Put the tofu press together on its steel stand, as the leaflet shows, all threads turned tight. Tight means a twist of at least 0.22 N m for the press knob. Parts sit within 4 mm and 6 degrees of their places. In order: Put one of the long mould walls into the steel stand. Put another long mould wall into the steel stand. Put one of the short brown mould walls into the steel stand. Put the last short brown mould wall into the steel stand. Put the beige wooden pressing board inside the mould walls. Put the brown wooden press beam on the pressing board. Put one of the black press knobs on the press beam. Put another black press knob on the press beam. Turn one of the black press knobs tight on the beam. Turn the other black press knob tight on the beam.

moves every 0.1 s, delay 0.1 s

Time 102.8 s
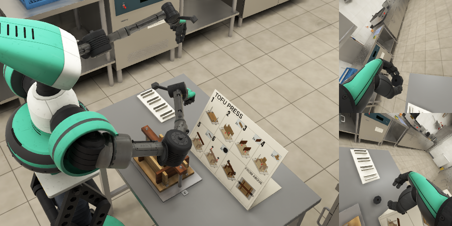C544 R514809574499600500534500594046t515517624i524577625m507577625r490540566l478539560e505750467 L512767649501600501469501405030t515477624i524432625m506431625r490457555l478458551e429732586

R499529498
R500528499
R500529499
R500529499
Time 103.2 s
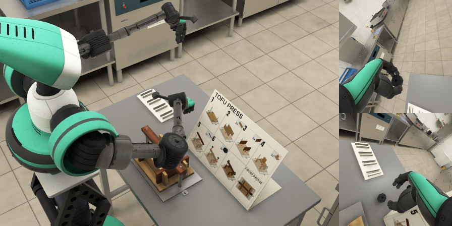C544 R514822573498600500534501594046t515517624i524577625m507577625r490540566l478539560e501755468 L512767649501600501469501405030t515477624i524432625m506431625r490457555l478458551e429732586

R499529499500500500500
R500528498
R500526499500500500500
R500523499
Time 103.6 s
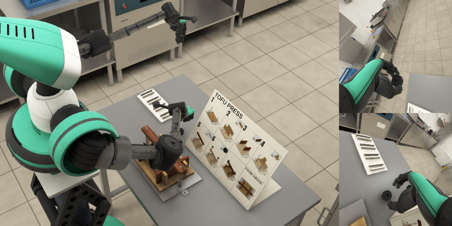C544 R513833573498600499534501594046t515517624i524577625m507577625r490540566l478539560e497759470 L512767649500600501469501405030t515477624i524432625m506431625r490457555l478458551e429732586

R500519500
R500516500
R499512500
R500506500
